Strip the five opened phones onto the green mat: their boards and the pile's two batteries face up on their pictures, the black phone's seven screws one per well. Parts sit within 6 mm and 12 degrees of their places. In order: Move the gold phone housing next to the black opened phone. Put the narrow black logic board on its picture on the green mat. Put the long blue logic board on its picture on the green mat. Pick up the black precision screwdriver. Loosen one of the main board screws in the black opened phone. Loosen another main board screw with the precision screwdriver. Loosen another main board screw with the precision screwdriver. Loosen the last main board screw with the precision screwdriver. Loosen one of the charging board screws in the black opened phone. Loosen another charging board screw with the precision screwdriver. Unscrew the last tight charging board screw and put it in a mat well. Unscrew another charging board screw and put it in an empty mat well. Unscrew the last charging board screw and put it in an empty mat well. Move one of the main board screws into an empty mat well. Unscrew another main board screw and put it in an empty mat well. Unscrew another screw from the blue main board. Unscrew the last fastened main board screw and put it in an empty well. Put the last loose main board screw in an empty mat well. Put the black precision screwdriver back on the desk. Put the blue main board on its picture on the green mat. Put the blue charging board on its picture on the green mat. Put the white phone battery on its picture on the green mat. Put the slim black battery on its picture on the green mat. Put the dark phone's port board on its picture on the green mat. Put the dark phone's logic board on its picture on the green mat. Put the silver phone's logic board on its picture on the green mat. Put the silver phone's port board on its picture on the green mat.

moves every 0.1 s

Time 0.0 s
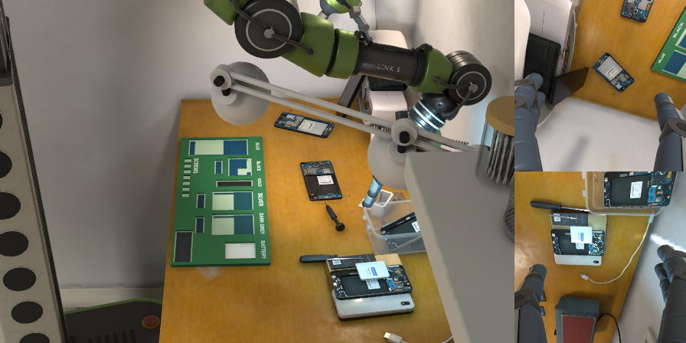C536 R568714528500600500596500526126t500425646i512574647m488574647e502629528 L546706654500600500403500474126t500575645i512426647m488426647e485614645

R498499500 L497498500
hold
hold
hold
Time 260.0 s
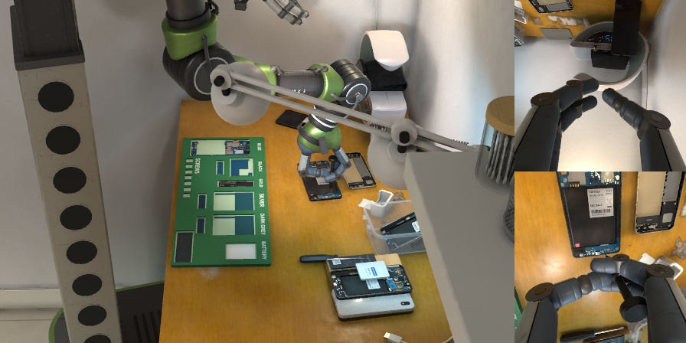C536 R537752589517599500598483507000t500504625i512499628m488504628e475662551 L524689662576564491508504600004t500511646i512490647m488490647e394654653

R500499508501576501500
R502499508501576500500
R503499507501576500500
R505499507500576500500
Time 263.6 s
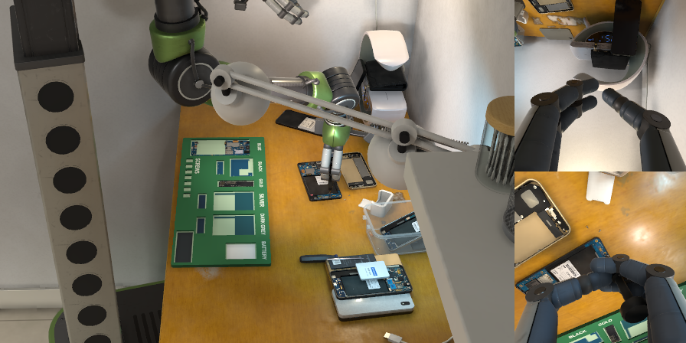C536 R541753593497598483487483402000t500504625i512499628m488504628e469663547 L524689662576564491508504600004t500511646i512490647m488490647e394654653

R488501500501423501500
R488501497501423501500
R489501494501423501500
R491501492500423501500
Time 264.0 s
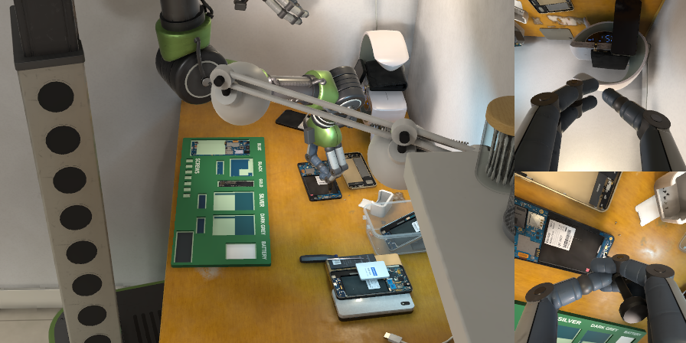C536 R538753592512598487568482429000t500504625i512499628m488504628e472663549 L524689662576564491508504600004t500511646i512490647m488490647e394654653

R493501490500423501500
R495500489499423502500
R497500488499423502500
R500501489499423502500
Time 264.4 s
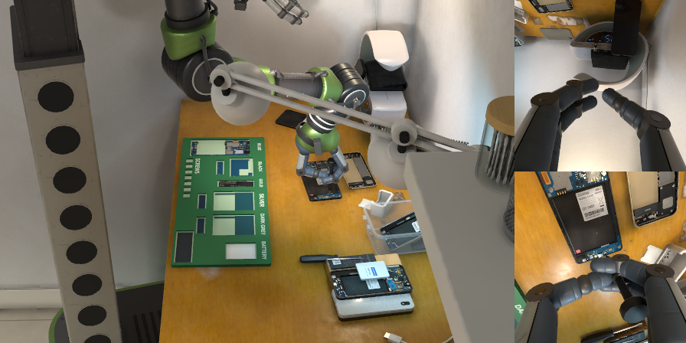C536 R537753589518598501598482509000t500504625i512499628m488504628e475662550 L524689662576564491508504600004t500511646i512490647m488490647e394654653

R502501489499423501500
R504501490499423501500
R506501491499423501500
R508501493499423500500
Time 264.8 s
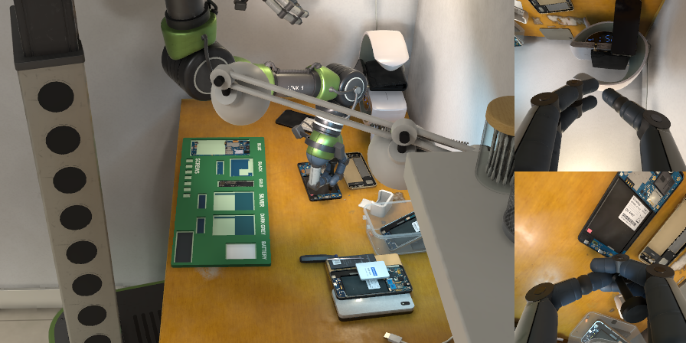C536 R539753586510598514555482582000t500504625i512499628m488504628e475662551 L524689662576564491508504600004t500511646i512490647m488490647e394654653

R509501495499423500500
R509500497498423500500
R509500500498423499500
R509501502499423499500
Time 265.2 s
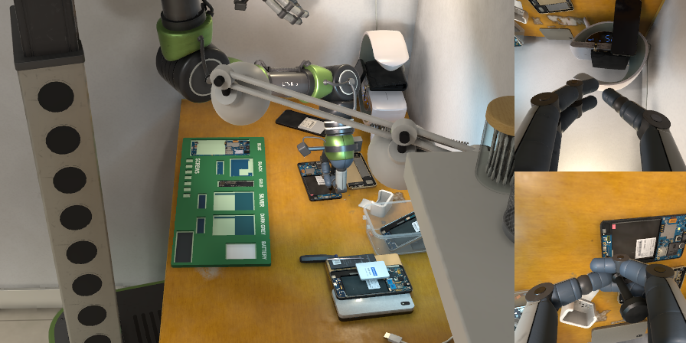C536 R542753586495598517470483594000t500504625i512499628m488504628e473663550 L524689662576564491508504600004t500511646i512490647m488490647e394654653

R509501504499423499500
R508501506499423499500
R506501508500423499500
R503501509500425499500
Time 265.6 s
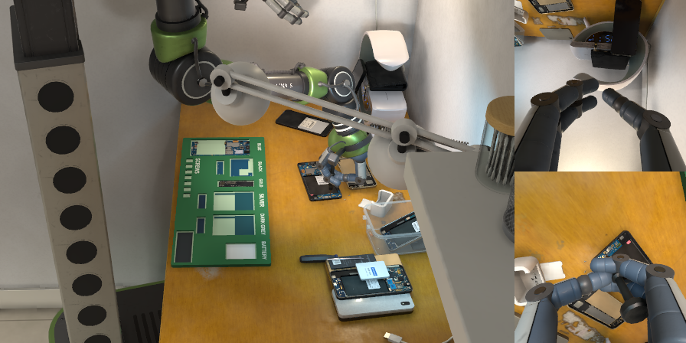C536 R544753588483598507408482536000t500504625i512499628m488504628e470663548 L524689662576564491508504600004t500511646i512490647m488490647e394654653

R501501509500429499500
R500500508500439498500
R499500505501460498500
R498500501
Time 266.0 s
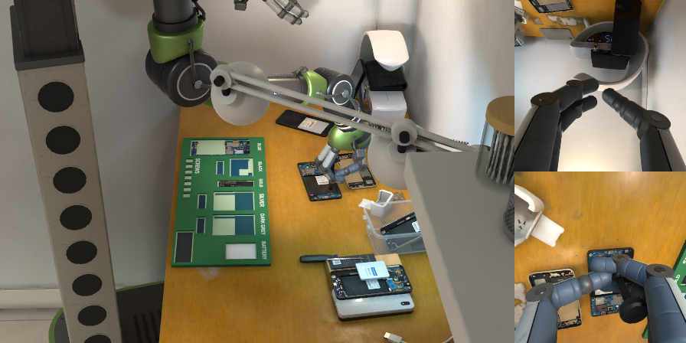C536 R544753591484599496405483474000t500504625i512499628m488504628e468663547 L524689662576564491508504600004t500511646i512490647m488490647e394654653

R498499499
R498497499
R499495499
R499495500
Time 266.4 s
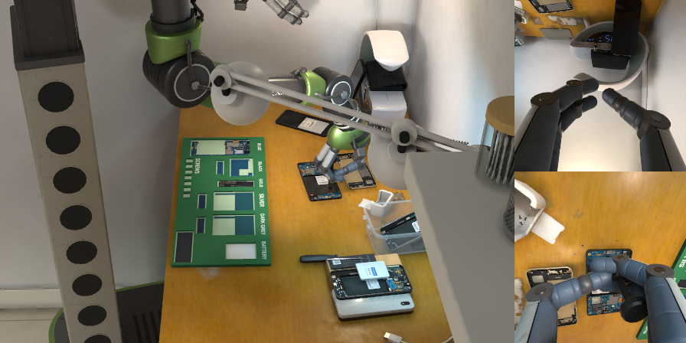C536 R544752590484599496406484471000t500504625i512499628m488504628e467663546 L524689662576564491508504600004t500511646i512490647m488490647e394654653

hold
hold
hold
R500499497500520500500
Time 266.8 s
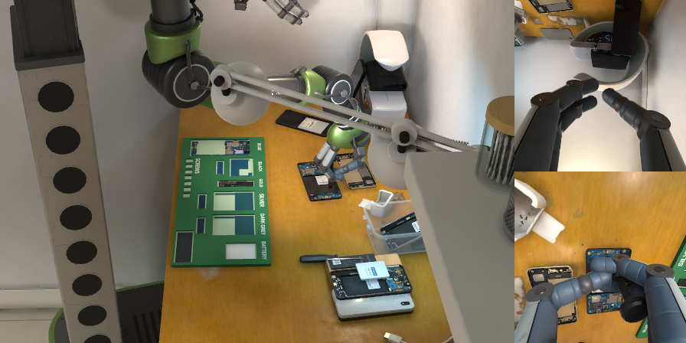C536 R544752590484599497405484472000t500504625i512499628m488504628e467663546 L524689662576564491508504600004t500511646i512490647m488490647e394654653

R500499494500541500500
R500499491500560500500
R499499491500569500500
R497499491499574500500
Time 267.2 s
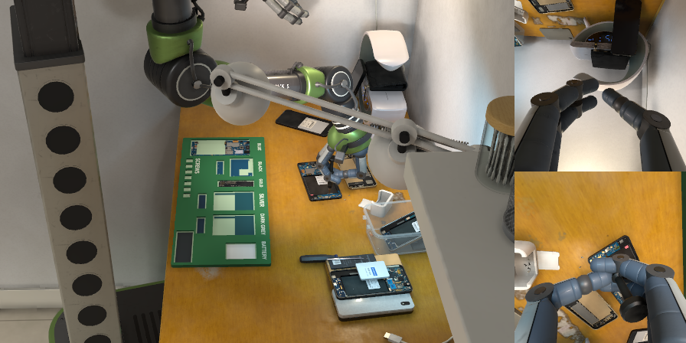C536 R543752588484598508409483537000t500504625i512499628m488504628e468663547 L524689662576564491508504600004t500511646i512490647m488490647e394654653

R495499492499576499500
R493499493499577499500
R492499495499576499500
R491499496500576500500
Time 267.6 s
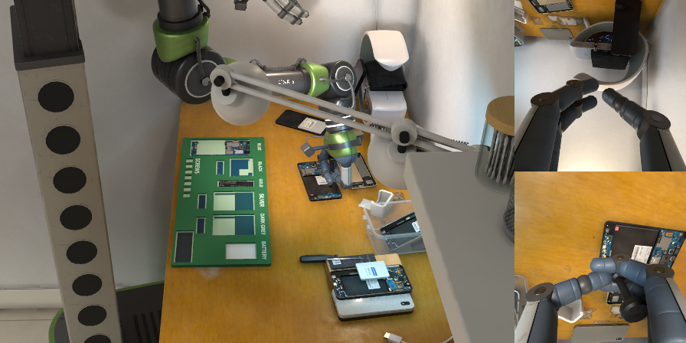C536 R541752586497599517472483595000t500504625i512499628m488504628e471663549 L524689662576564491508504600004t500511646i512490647m488490647e394654653

R490500498500576501500
R490500500500576501500
R490499503500576501500
R491500504499576501500
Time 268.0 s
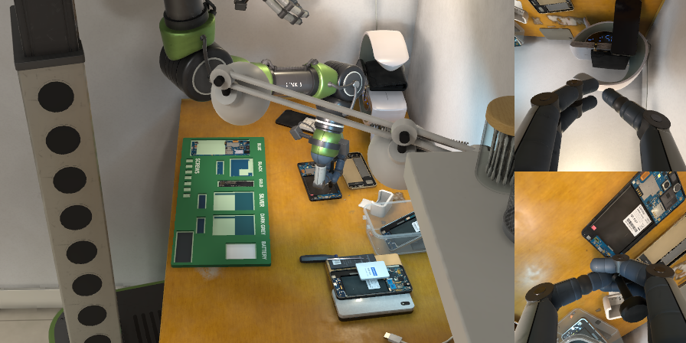C536 R538752586511598514556483581000t500504625i512499628m488504628e474662551 L525689662576564491508504600004t500511646i512490647m488490647e394654653

R492499506500576500500
R494499507500576500500
R496499508500576500500
R499499509500576501500
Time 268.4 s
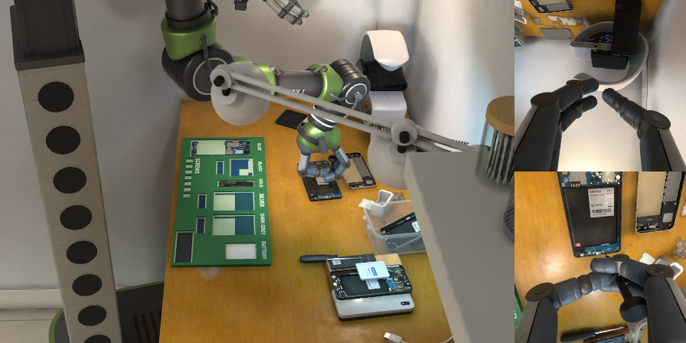C536 R537752589517598500598483507000t500504625i512499628m488504628e475662551 L524689662576564491508504600004t500511646i512490647m488490647e394654653

R500499509501576501500
R502500508501576501500
R503500507501577500500
R506500507500577500500
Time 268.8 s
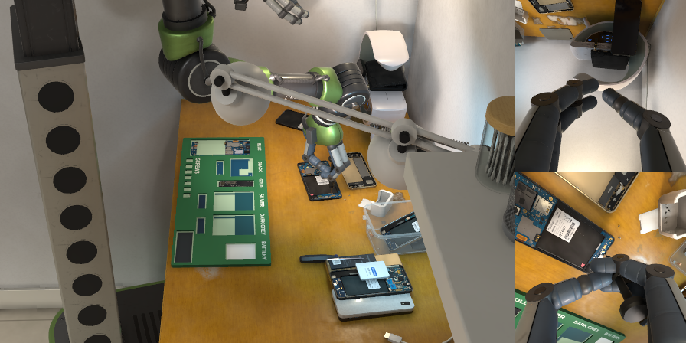C536 R538752592511599487567483428000t500504625i512499628m488504628e473663549 L525689662576564491508504600004t500511646i512490647m488490647e394654653

R506499505500576500500
R508499503501576500500
R508499500501576499500
R508500498501574499500
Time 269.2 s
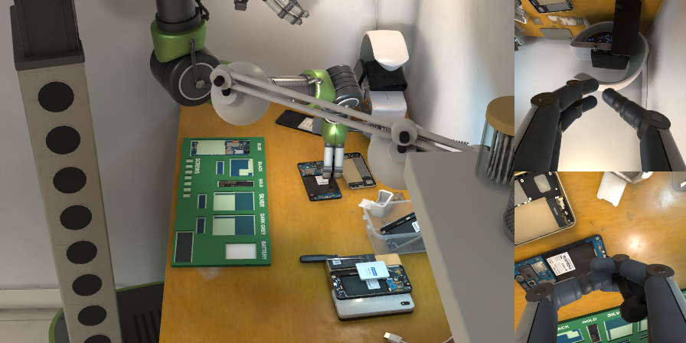C536 R541752592496598483485483403000t500504625i512499628m488504628e470663547 L524689662576564491508504600004t500511646i512490647m488490647e394654653

R508499497500571499500
R507499498501560499500
R503500499501538499500
R501501500500518499500
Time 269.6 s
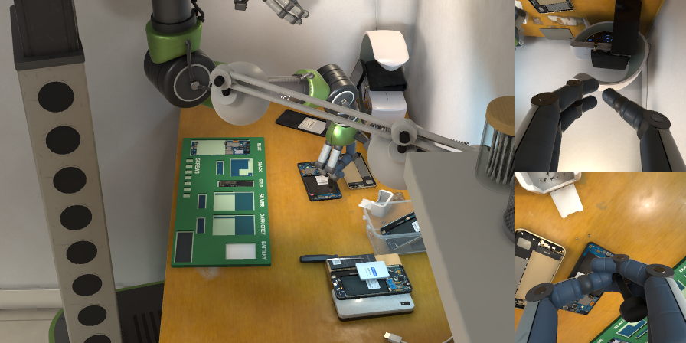C536 R543752592487599489431484430000t500504625i512499628m488504628e467663546 L524689662576564491508504600004t500511646i512490647m488490647e394654653

R499502500
hold
hold
hold
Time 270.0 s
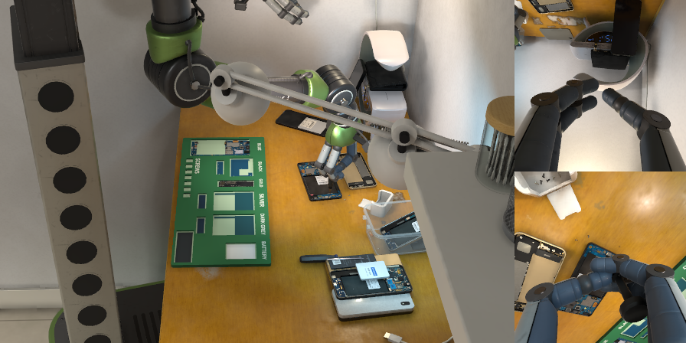C536 R543752592487599489429483432000t500504625i512499628m488504628e467663546 L524689662576564491508504600004t500511646i512490647m488490647e394654653

R499500499
R500501499
R500502499
R500503500
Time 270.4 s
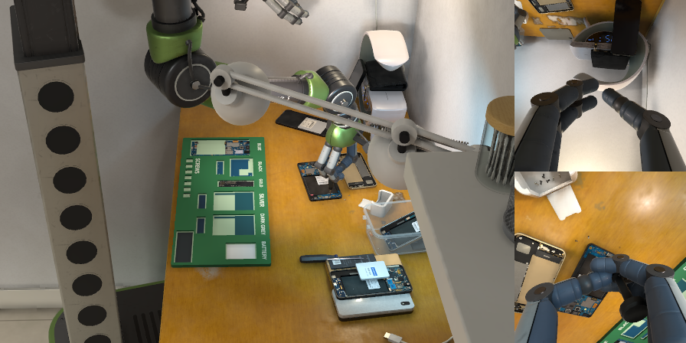C536 R543753592487599489429483432000t500504625i512499628m488504628e468663546 L524689662576564491508504600004t500511646i512490647m488490647e394654653

hold
R499501500
hold
hold
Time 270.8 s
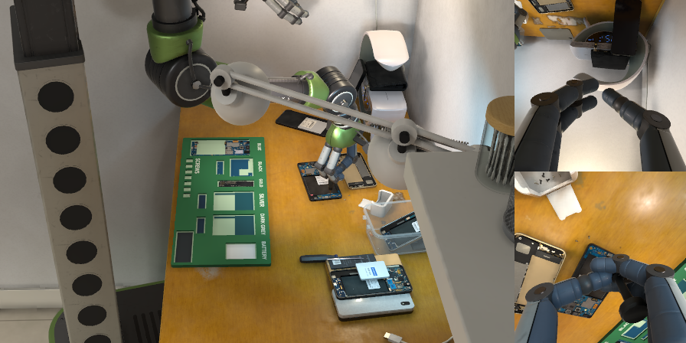C536 R543753592487599489429483432000t500504625i512499628m488504628e468663547 L524689662576564491508504600004t500511646i512490647m488490647e394654653

hold
hold
hold
hold
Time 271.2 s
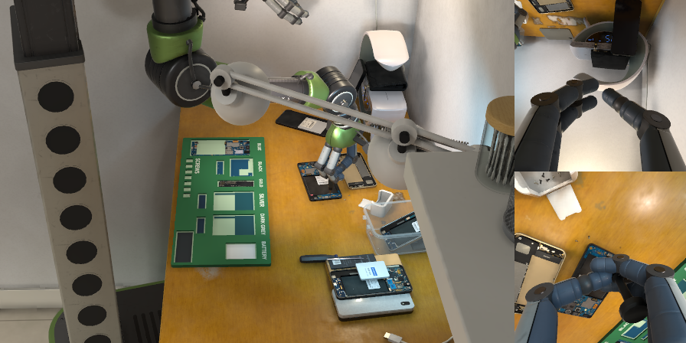C536 R543753592487599489429483432000t500504625i512499628m488504628e468663547 L524689662576564491508504600004t500511646i512490647m488490647e394654653

hold
hold
hold
hold
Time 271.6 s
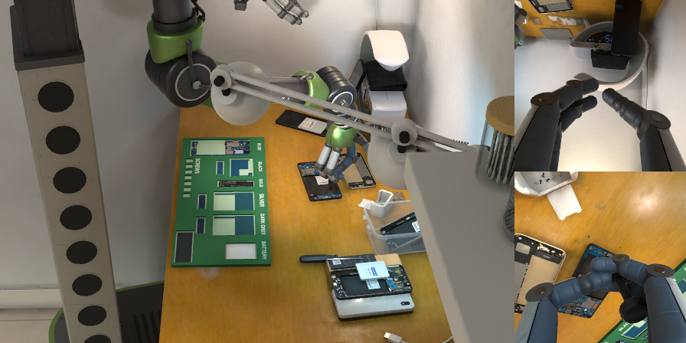C536 R543753592487599489429483432000t500504625i512499628m488504628e468663547 L524689662576564491508504600004t500511646i512490647m488490647e394654653

R497501502500479500500
R495501504500459500500
R492501504500440500500
R490501503501431500500
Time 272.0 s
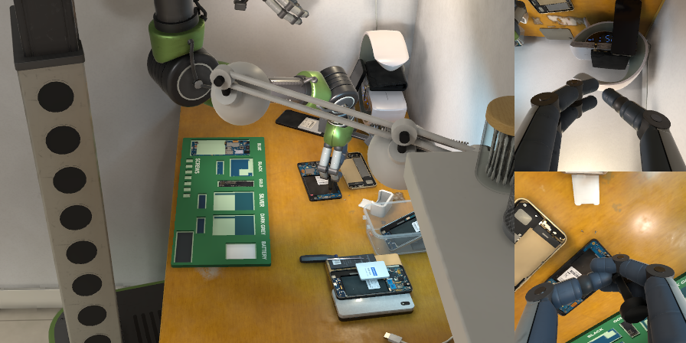C536 R541753593494598483467482407000t500504625i512499628m488504628e469663547 L524689662576564491508504600004t500511646i512490647m488490647e394654653

R489500501501425501500
R489500500501423501500
R489501497501423501500
R489501495501423501500
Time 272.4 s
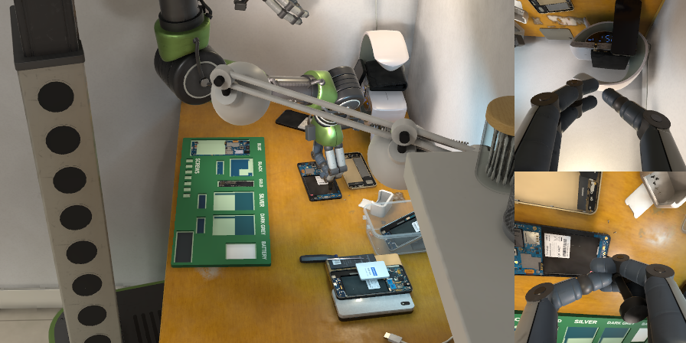C536 R538753592509598484551482416000t500504625i512499628m488504628e472663548 L524689662576564491508504600004t500511646i512490647m488490647e394654653

R491500492501423502500
R493500491500423502500
R495500489500423502500
R497501489499423501500
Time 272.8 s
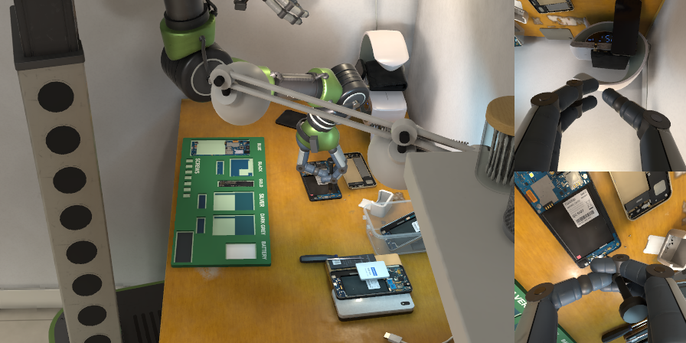C536 R537753590517598497598483487000t500504625i512499628m488504628e474662550 L524689662576564491508504600004t500511646i512490647m488490647e394654653

R500501488499423501500
R502500489499424501500
R504500490499424501500
R507501491499423501500
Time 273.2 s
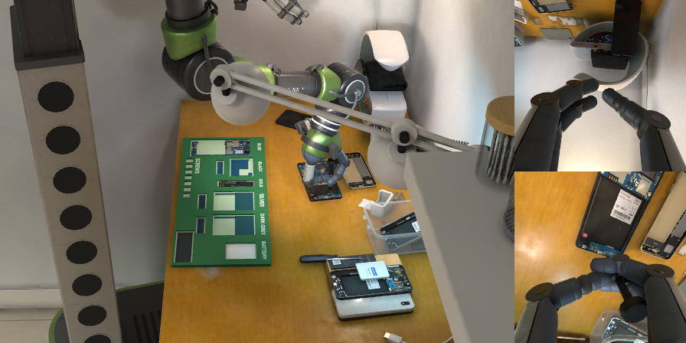C536 R538753587513598512572482568000t500504625i512499628m488504628e475662551 L524689662576564491508504600004t500511646i512490647m488490647e394654653

R509501493499423500500
R510500495499423500500
R509500498498423499500
R510500500498423499500
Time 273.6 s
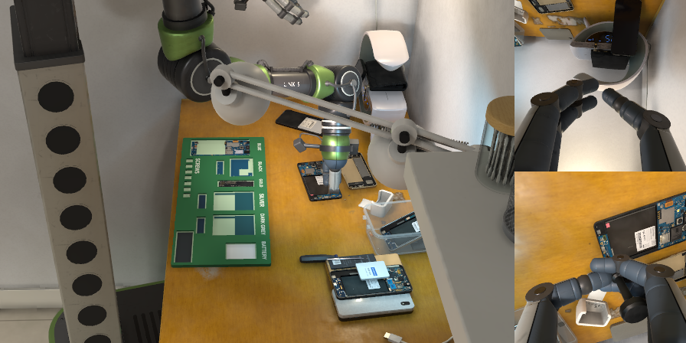C536 R541753586499598518492482598000t500504625i512499628m488504628e473663550 L524689662576564491508504600004t500511646i512490647m488490647e394654653

R510501502499423499500
R509501504499423499500
R507501506500423499500
R505500508500423499500
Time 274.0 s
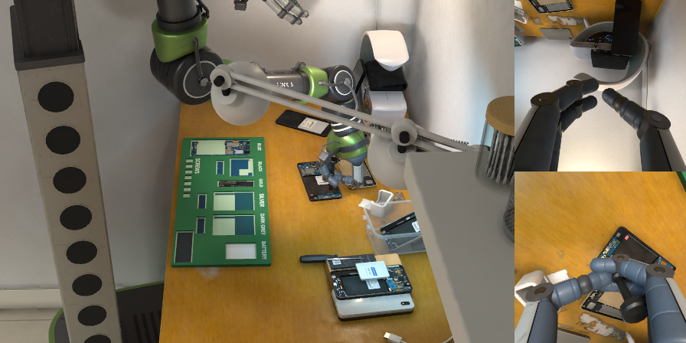C536 R544753587486598510418482555000t500504625i512499628m488504628e470663548 L524689662576564491508504600004t500511646i512490647m488490647e394654653

R504500509500426499500
R502500509500430498500
R501500509500439498500
R499500505501460498500
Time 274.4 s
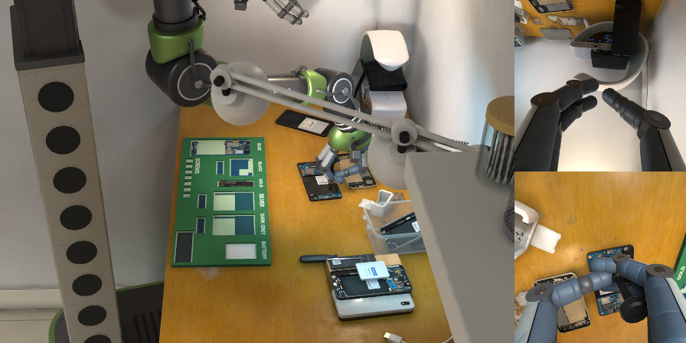C536 R544753590483598497403483481000t500504625i512499628m488504628e468663547 L524689662576564491508504600004t500511646i512490647m488490647e394654653

R498500502501480499500
R498499499
R499496499
R499494500
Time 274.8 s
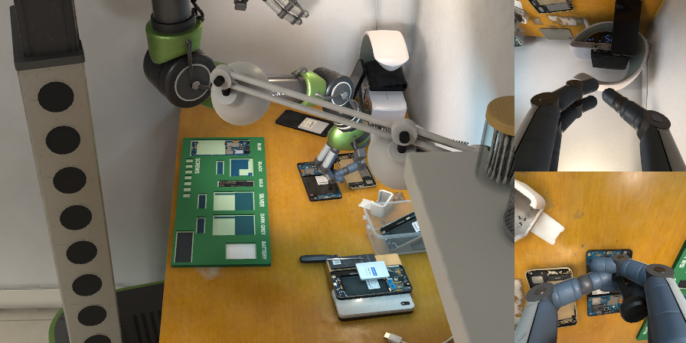C536 R544753590484599496406483471000t500504625i512499628m488504628e467663546 L524689662576564491508504600004t500511646i512490647m488490647e394654653

R499492500
hold
R500496500
hold
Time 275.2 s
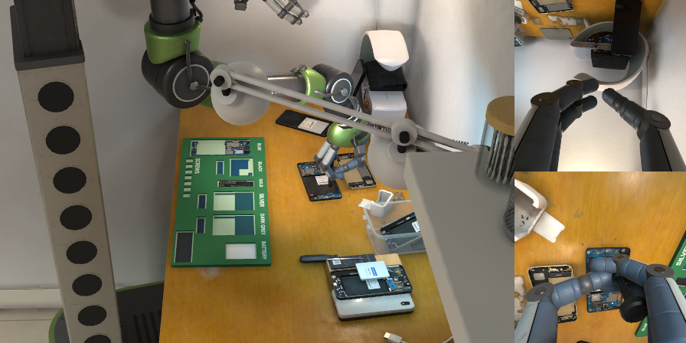C536 R544751590484599496406483471000t500504625i512499628m488504628e466663546 L524689662576564491508504600004t500511646i512490647m488490647e394654653

hold
hold
R500501497500521500500
R499502494500541500500
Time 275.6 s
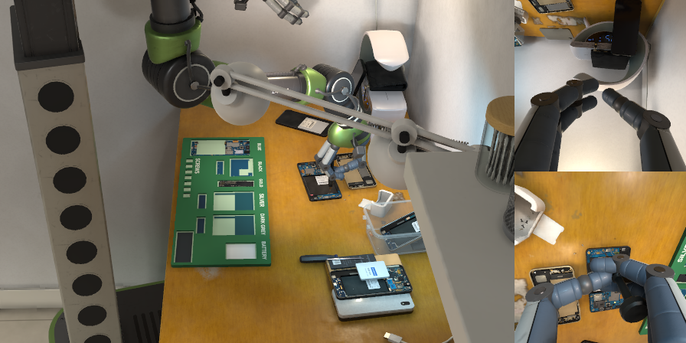C536 R544751590483599498403483482000t500504625i512499628m488504628e467663546 L524689662576564491508504600004t500511646i512490647m488490647e394654653

R499502491500560500500
R498501491499569499500
R497500491499574499500
R496499492499576499500
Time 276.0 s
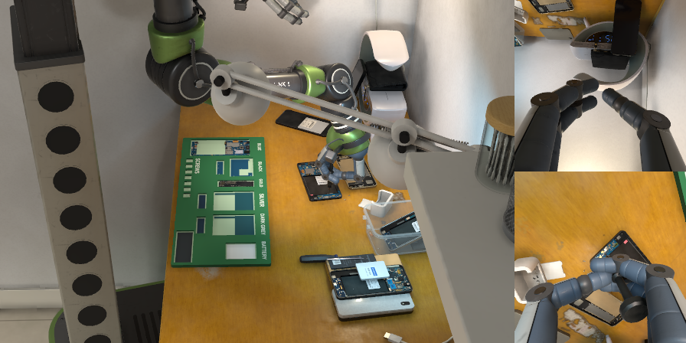C536 R543752587487599511419483557000t500504625i512499628m488504628e468663547 L524689662576564491508504600004t500511646i512490647m488490647e394654653

R494499493500576499500
R492499495500576500500
R491499496500576500500
R490500498499576501500
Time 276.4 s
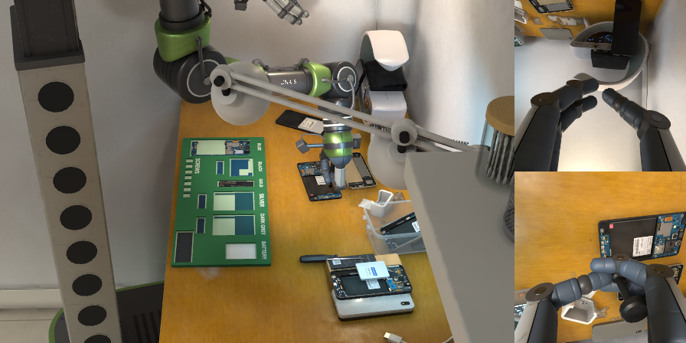C536 R541752586500598517494483598000t500504625i512499628m488504628e471663549 L524689662576564491508504600004t500511646i512490647m488490647e394654653

R490499500499576501500
R490499503499576501500
R490500504500576500500
R493500506500576500500
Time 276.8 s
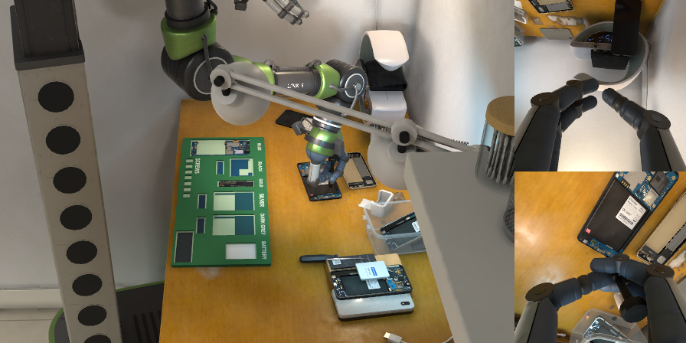C536 R538752587513599511573483567000t500504625i512499628m488504628e474662551 L525689662576564491508504600004t500511646i512490647m488490647e394654653

R494499507500576500500
R497499508500576501500
R498499509500576501500
R500499509501576501500
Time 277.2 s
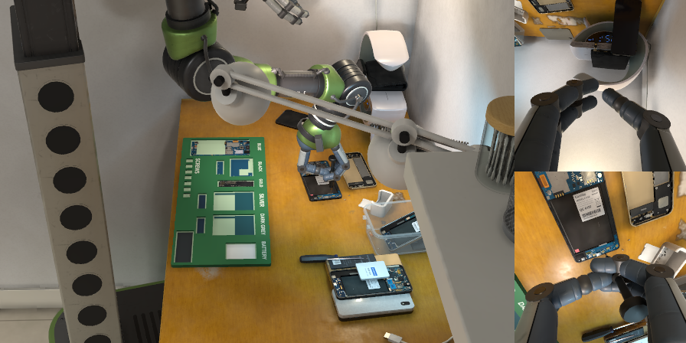C536 R537752590516599496597483485000t500504625i512499628m488504628e475662551 L524689662576564491508504600004t500511646i512490647m488490647e394654653

R502499509501577500500
R504499507501577500500
R505500506500576500500
R506500504500576500500
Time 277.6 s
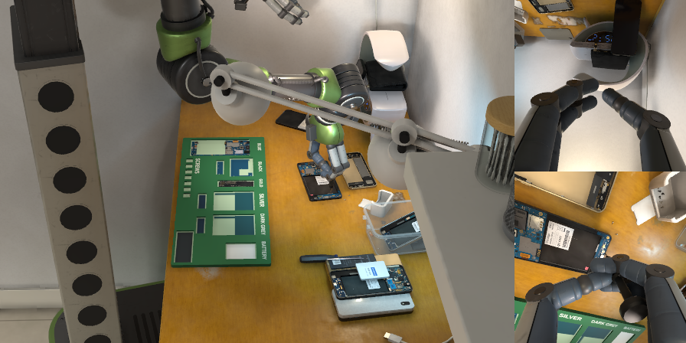C536 R539752592507599484549483415000t500504625i512499628m488504628e472663549 L524689662576564491508504600004t500511646i512490647m488490647e394654653

R508500503500576500500
R508499501501576499500
R508499499501574499500
R507499497501571499500
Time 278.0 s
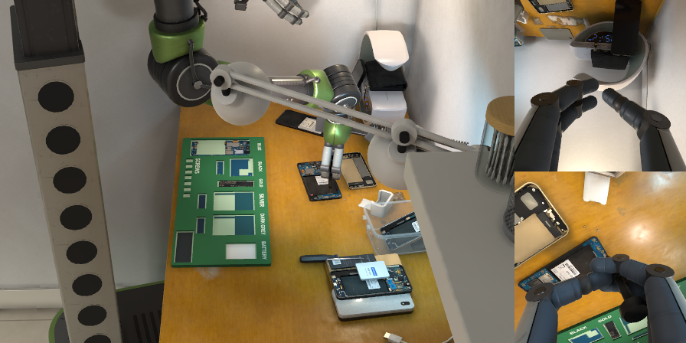C536 R542752592492598484465483408000t500504625i512499628m488504628e469663547 L524689662576564491508504600004t500511646i512490647m488490647e394654653

R507499498501560499500
R503500499501538499500
R501501500500518499500
R499502500
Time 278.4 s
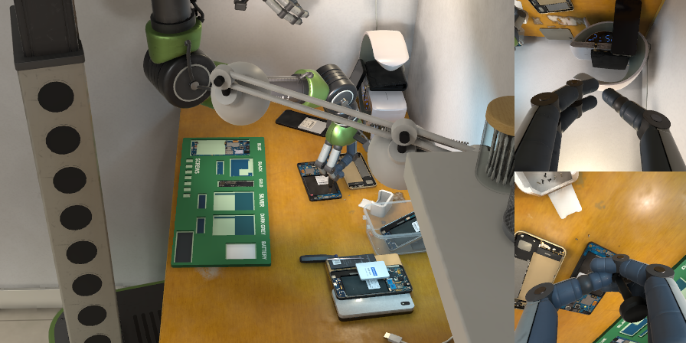C536 R543752592487599490429484431000t500504625i512499628m488504628e467663546 L524689662576564491508504600004t500511646i512490647m488490647e394654653

R499502499
hold
hold
hold
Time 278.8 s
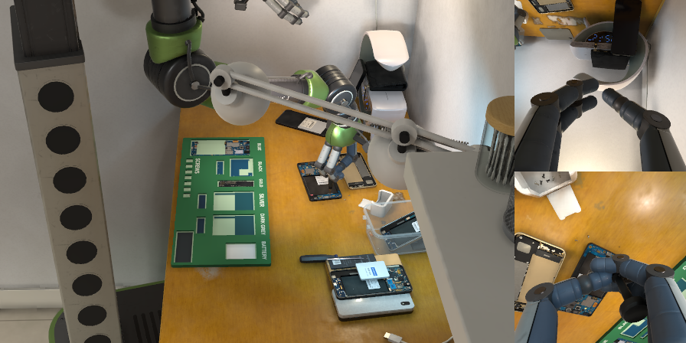C536 R543753592487599489429483432000t500504625i512499628m488504628e467663546 L524689662576564491508504600004t500511646i512490647m488490647e394654653

R500500500
R500501500
R500502500
R499503500
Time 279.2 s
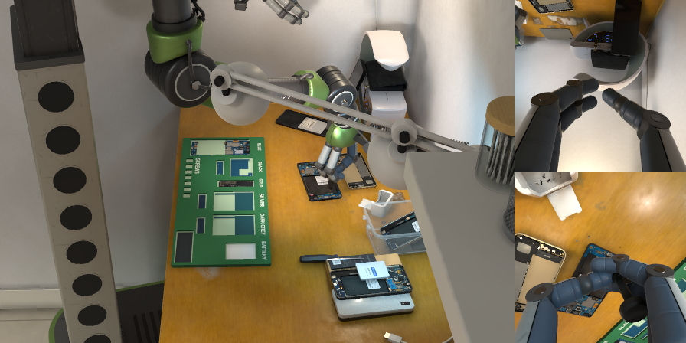C536 R543753592487599489429483432000t500504625i512499628m488504628e468663546 L524689662576564491508504600004t500511646i512490647m488490647e394654653

hold
hold
hold
hold
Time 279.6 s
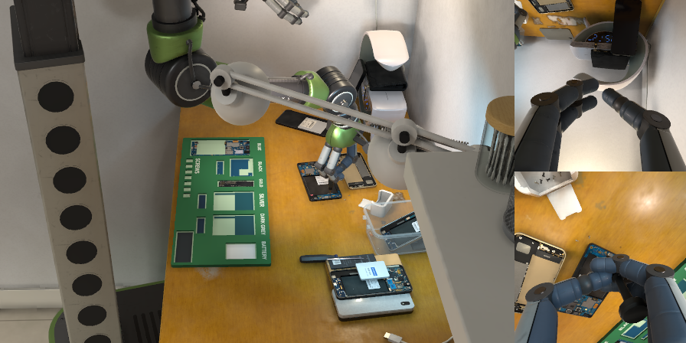C536 R543753592487599489429483432000t500504625i512499628m488504628e468663547 L524689662576564491508504600004t500511646i512490647m488490647e394654653

hold
hold
hold
hold
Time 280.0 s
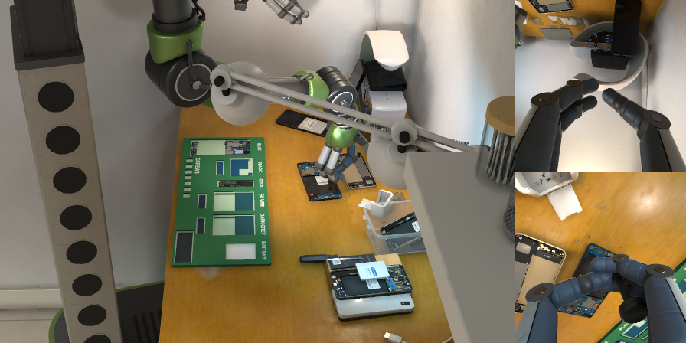C536 R543753592487599489429483432000t500504625i512499628m488504628e468663547 L524689662576564491508504600004t500511646i512490647m488490647e394654653

hold
hold
R499501499500497500500
R497501501500479500500
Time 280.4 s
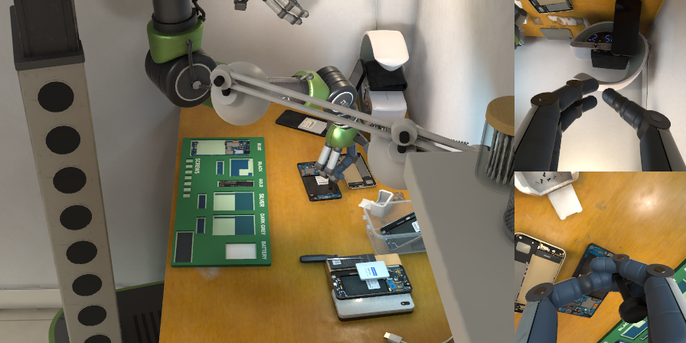C536 R543753592487599489430483430000t500504625i512499628m488504628e468663547 L524689662576564491508504600004t500511646i512490647m488490647e394654653

R495501503500459500500
R492501504500441500500
R490501503501431500500
R488501502501426500500
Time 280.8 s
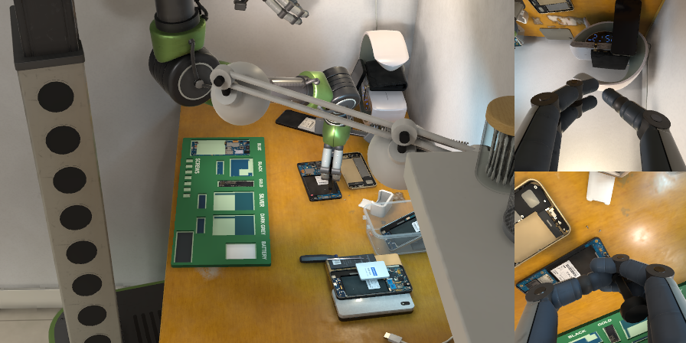C536 R541753593497598483488482402000t500504625i512499628m488504628e469663547 L524689662576564491508504600004t500511646i512490647m488490647e394654653

R488500500501424501500
R489500497501423501500
R490501494501423501500
R491501492501423501500
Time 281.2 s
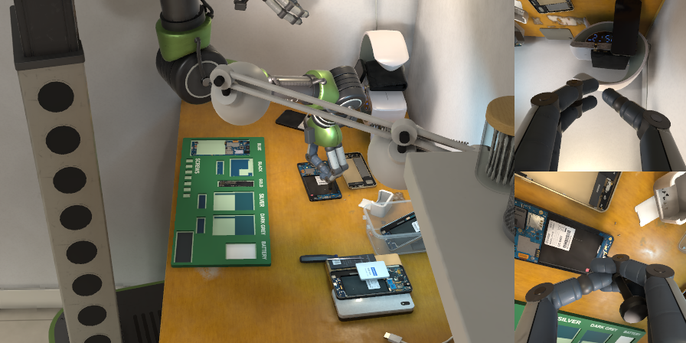C536 R538753592512598487568482429000t500504625i512499628m488504628e472663549 L524689662576564491508504600004t500511646i512490647m488490647e394654653

R492501490500423501500
R495500489499423502500
R497500488499423502500
R500500488499423501500
